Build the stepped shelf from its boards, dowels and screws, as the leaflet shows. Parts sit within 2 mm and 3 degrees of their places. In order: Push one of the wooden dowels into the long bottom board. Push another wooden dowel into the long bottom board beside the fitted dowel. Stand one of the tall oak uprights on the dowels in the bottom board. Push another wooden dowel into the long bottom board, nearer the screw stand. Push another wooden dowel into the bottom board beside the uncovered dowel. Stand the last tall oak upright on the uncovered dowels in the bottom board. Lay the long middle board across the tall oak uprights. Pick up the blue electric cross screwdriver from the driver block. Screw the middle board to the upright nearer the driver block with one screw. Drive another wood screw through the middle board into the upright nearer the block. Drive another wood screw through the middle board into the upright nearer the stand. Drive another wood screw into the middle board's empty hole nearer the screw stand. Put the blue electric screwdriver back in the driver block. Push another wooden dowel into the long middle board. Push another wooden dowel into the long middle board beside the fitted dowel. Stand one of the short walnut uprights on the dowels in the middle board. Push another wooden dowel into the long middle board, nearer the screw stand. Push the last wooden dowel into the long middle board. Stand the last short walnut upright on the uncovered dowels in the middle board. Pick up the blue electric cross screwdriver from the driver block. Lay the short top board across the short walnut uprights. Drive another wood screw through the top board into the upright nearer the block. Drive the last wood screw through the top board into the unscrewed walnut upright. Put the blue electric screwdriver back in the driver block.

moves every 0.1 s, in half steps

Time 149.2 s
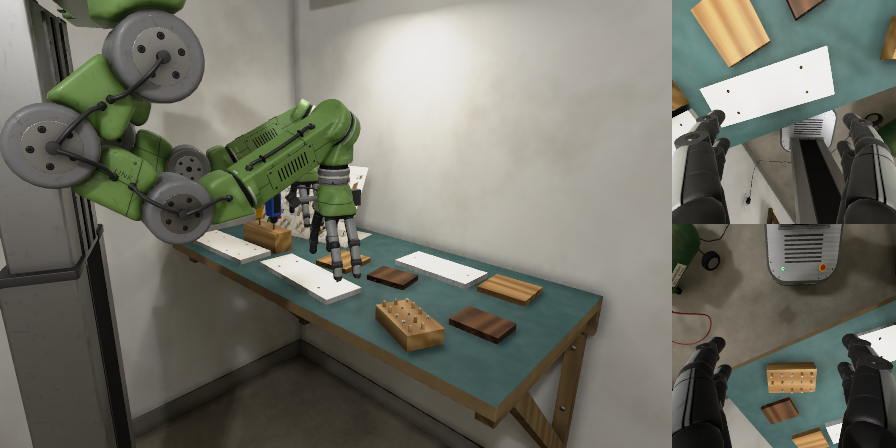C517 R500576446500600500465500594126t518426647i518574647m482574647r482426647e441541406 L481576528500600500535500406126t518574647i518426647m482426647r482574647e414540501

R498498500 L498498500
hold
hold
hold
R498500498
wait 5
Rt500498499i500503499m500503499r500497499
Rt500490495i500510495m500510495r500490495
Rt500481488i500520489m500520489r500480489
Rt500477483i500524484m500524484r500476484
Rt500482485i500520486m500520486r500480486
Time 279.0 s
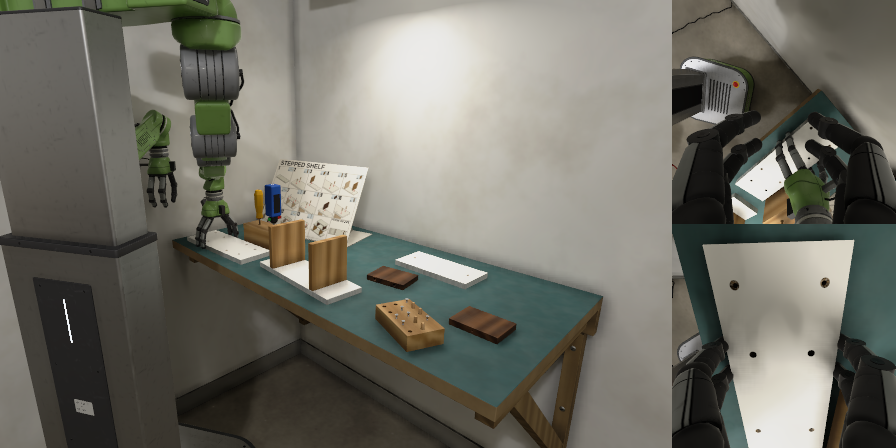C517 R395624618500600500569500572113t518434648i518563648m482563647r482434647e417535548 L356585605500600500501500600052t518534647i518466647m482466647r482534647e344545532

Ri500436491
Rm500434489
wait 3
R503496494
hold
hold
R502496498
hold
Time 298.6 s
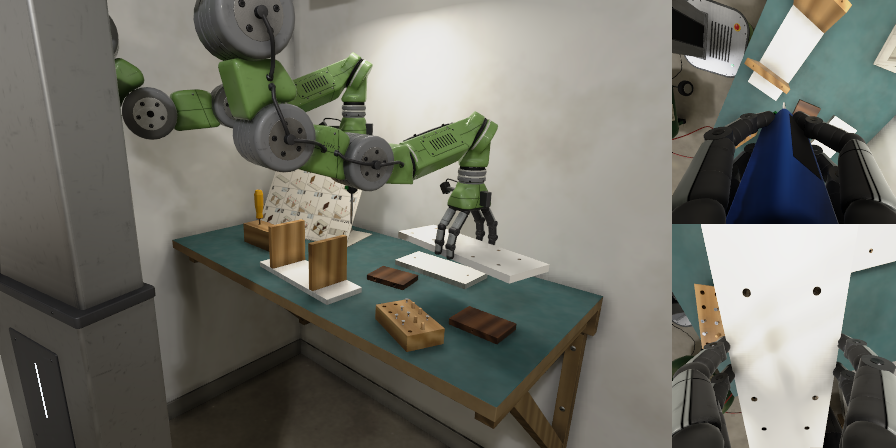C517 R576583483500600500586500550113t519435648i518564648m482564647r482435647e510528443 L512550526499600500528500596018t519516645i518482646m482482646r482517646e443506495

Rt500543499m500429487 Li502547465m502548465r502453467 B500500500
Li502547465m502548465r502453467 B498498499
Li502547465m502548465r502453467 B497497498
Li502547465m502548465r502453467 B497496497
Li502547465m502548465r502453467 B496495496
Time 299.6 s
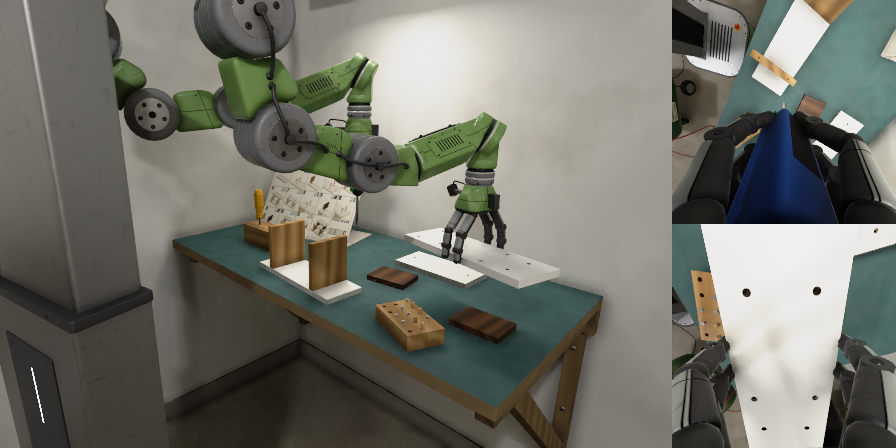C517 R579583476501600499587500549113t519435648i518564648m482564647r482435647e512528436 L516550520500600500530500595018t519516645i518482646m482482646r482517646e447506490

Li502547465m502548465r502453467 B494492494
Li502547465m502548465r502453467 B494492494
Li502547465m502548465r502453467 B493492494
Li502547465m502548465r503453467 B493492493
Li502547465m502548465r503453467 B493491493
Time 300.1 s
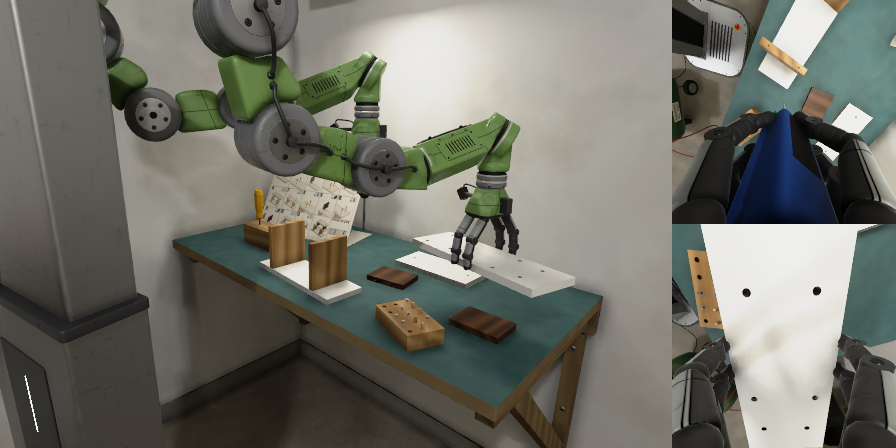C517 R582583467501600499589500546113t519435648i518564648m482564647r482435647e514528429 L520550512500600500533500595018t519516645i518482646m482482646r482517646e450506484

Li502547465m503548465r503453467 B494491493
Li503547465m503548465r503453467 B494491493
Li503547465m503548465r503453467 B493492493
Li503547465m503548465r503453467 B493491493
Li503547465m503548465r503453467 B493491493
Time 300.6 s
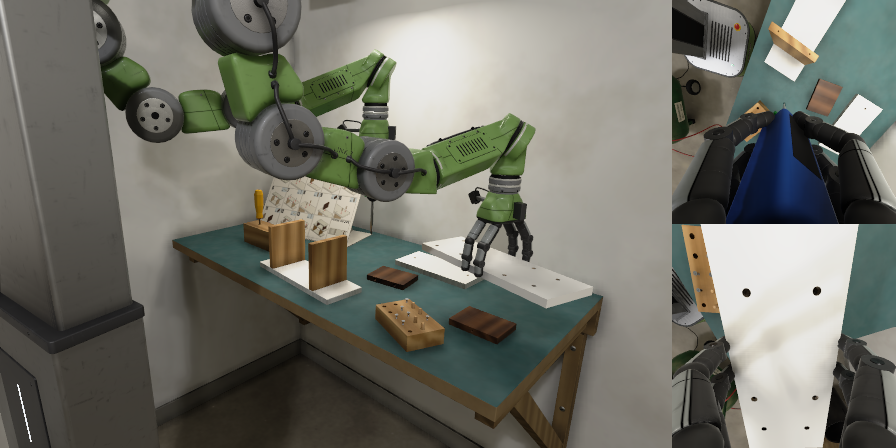C517 R585583457500600499590500544113t519435648i518564648m482564647r482435647e516528421 L524550504500600500535500594018t519516645i518482646m482482646r482517646e453506477

Li503547465m503548465r503453467 B494492493
Li503547465m503548465r503453467 B494492494
Li503547464m503548465r503453466 B494492494
Li503547464m503548465r503453466 B494493494
Li503547464m503548465r503453466 B495494495
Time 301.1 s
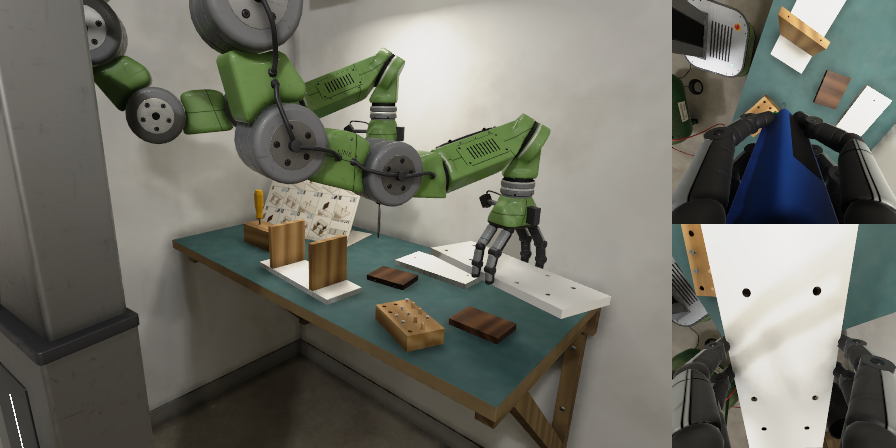C517 R587583448501600499591500542113t519435648i518564648m482564647r482435647e518528413 L528550497500600500537500593018t519516645i518482646m482482646r482517646e457506472

Li503547465m503548465r503453467 B496494495
Li503547465m503548465r503453467 B496494496
Li503547464m503548465r503453466 B496495496
Li503547464m503548465r503453466 B496495497
Li503547464m503548465r503453466 B497496497
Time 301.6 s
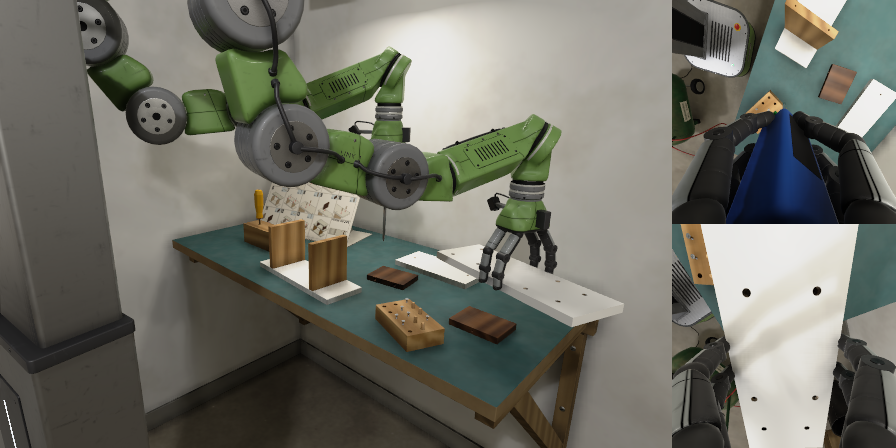C517 R589583442501600499591500541113t519435648i518564648m482564647r482435647e519528408 L530550492500600500539500592018t519516645i518482646m482482646r482517646e459506467

Li503547464m503548465r503453466 B498497497
Li503547464m503548465r503453466 B498498498
Li503547464m503548465r503453466
Li503547464m503548465r503453467
Lt498468481i503547464m503548465r503453467
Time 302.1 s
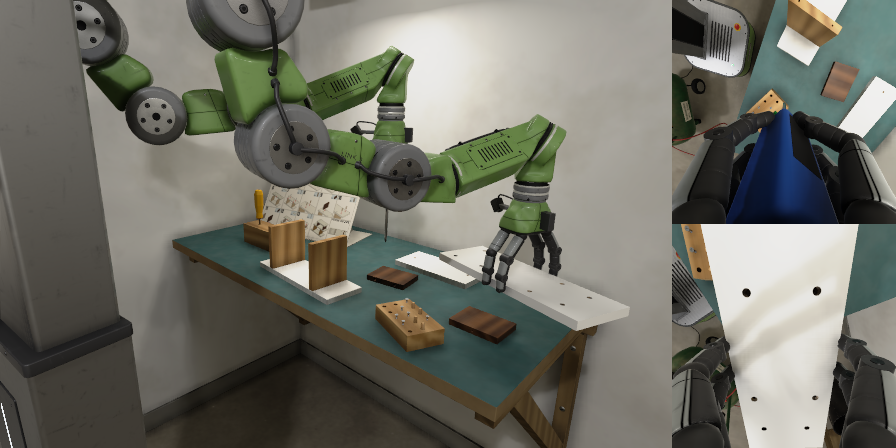C517 R589583440501600499592500540113t519435648i518564648m482564647r482435647e519528406 L531550490500600500539500592018t519516645i518482646m482482646r482517646e459506466

Li503547464m503548465r503453467
Li503547464m503548465r503453466
Li503547464m503548465r503453466
Li503547464m503548464r503453466
Li503547464m503548465r503453467
Li503547464m503548465r503453467
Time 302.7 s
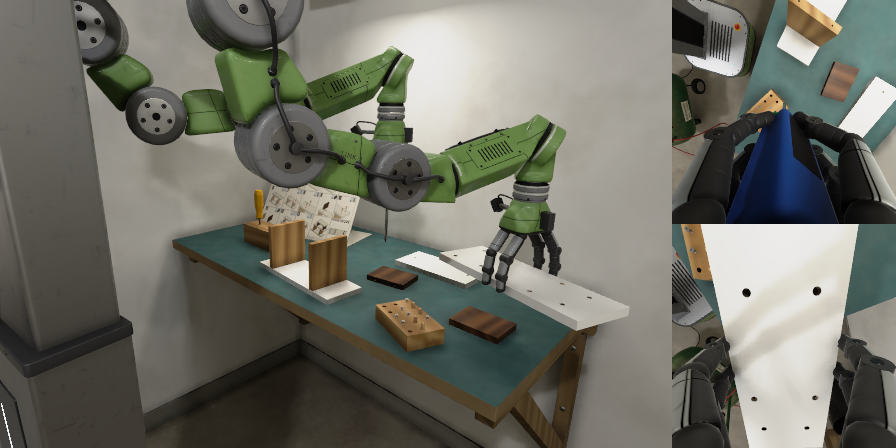C517 R589583440501600499592500540113t519435648i518564648m482564647r482435647e519528407 L531550490500600500539500592018t519516645i518482646m482482646r482517646e459506466

Li503547464m503548465r503453467
Li503547464m503548464r503453466
Li503547464m503548464r503453466
Li503547464m503548465r503453467
Rt500542499r501570490 Li503547464m503548465r503453467
Li503547464m503548465r503453467
Li503547464m503548465r503453466
Li503547464m503548465r503453466
Li503547464m503548465r503453467
Li503547464m503548465r503453467
Li503547464m503548465r503453467
Li503547464m503548465r503453467
Li503547464m503548465r504453467
Li503547464m503548465r504453467
Li503547464m503548465r504453467
Li503547464m503548465r504453467
Li503548464m504548465r504453467
Li503548464m504548465r504453467
L496498497500502500500i503548464m504548465r504453467
L497506493500506500500i503547464m504548465r504453467
L501518486500514500500i504548464m504548465r504453467
L507534475500526498500i504548464m504548465r504453467
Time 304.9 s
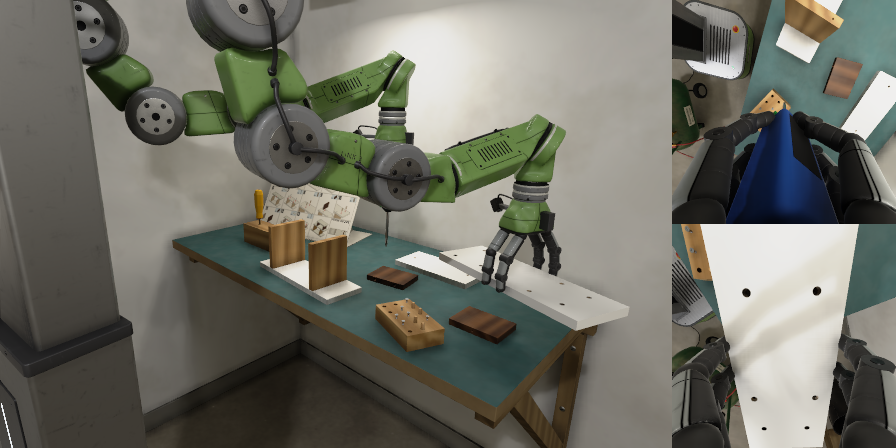C517 R589583440501600499592500540113t519435647i518564648m482564647r482435647e519528407 L532553488499600500546500589018t519516645i518482646m482482646r482517646e459507465

L512548466500536498500i504548464m504548465r504453467
L516562458500546498500i504548464m504548465r504453467
L521568453500550498500i504548464m504548465r504453467
L519570455500548498500i504548464m504548465r504453467
L515564460500542498500i504548464m504548465r504453467
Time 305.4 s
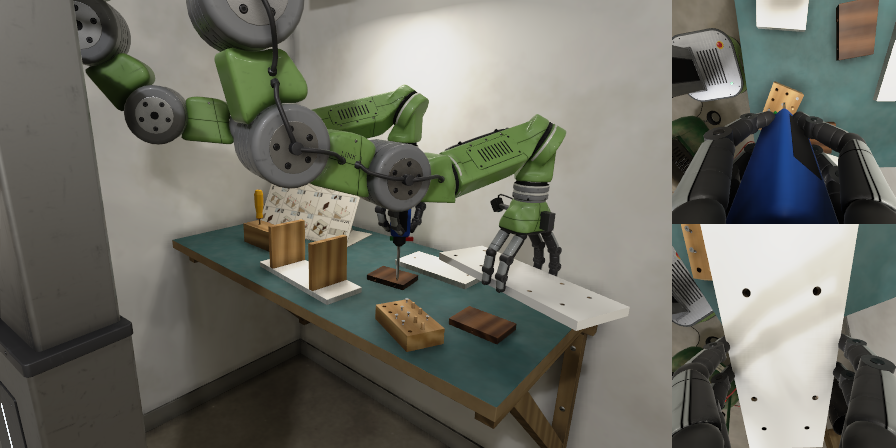C517 R590583440501600499592500540113t519435647i518564648m482564647r482435647e519528407 L538571477500600500577500563018t519516645i518482646m482482646r482517646e462513460

L510554469498532498500i504548464m504548465r504453467
L506540479498522498500t497468482i504548464m504548465r504453467
L502524490500512498500i504548464m504548465r504453467
L496510497i504548463m504548464r504453466
Li504547464m504548465r504453467
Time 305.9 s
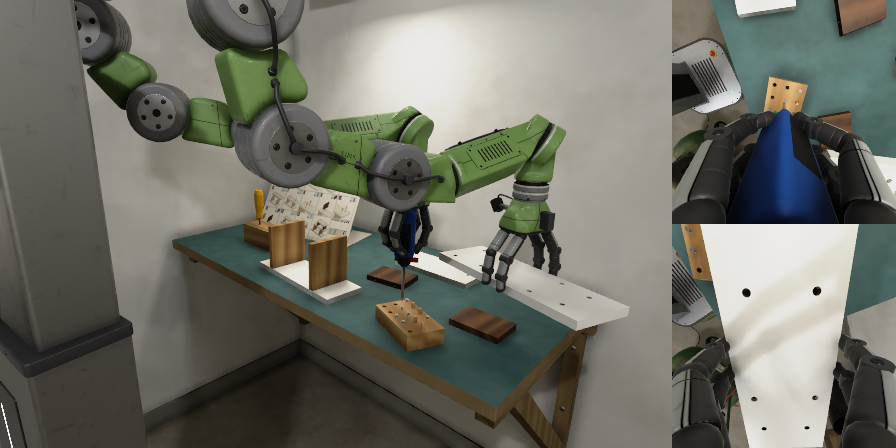C517 R589583440501600499592500540113t519435647i518564648m482564647r482435647e519528407 L539580473500600500586500552018t518517645i518482646m482482646r482518646e463516458

Li504547464m504548465r504453467
L496496499i504547464m504548465r504453467
Li504547464m504548465r504453467
Li504547464m504548465r504453467
Li504547464m504548465r504453467
L496498499i504547464m504548465r504453467
L496504499i504547464m504548465r504453467
L496508499i504547464m504548465r504453467
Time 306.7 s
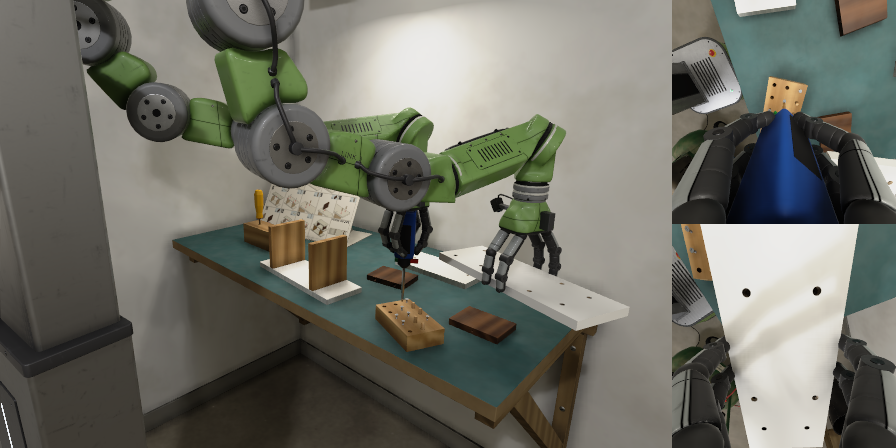C517 R589583440501600499592500540113t519435647i518564648m482564647r482435647e519528407 L539581473500600500585500552018t518517645i518482646m482482646r482517646e463516458

L496510501498502498500i504547464m504548465r504453467
L496510501i504547464m504548465r504453467
L496510501i504547464m504548465r504453467
L496506499500500500500i504548464m504548465r504453467
L494506499i504547464m504548465r504453467
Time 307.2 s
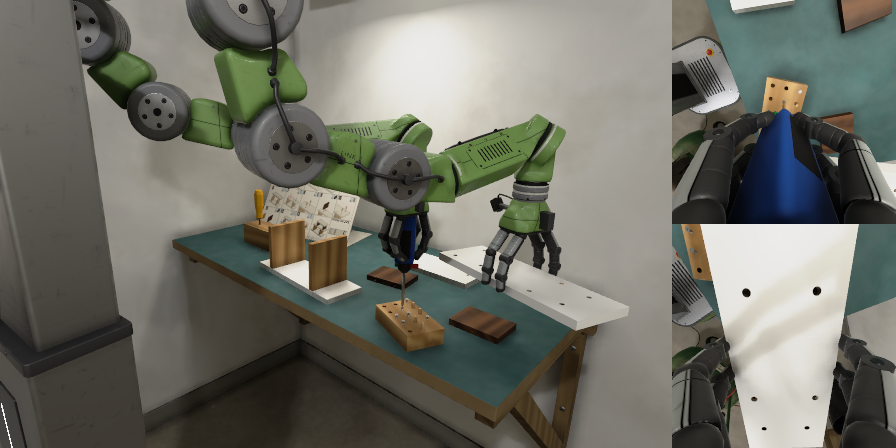C517 R589582440501600499592500540113t519435647i518564648m482564647r482435647e519528407 L540584474501600499586500551018t518517645i518482645m482482646r482518646e463517459

Li504547464m504548465r504453467
Li504547464m504548465r504453467
L494504499i504547464m504548465r504453467
L494500499i504547464m504548465r504453467
L494498499i504547464m504548465r504453467
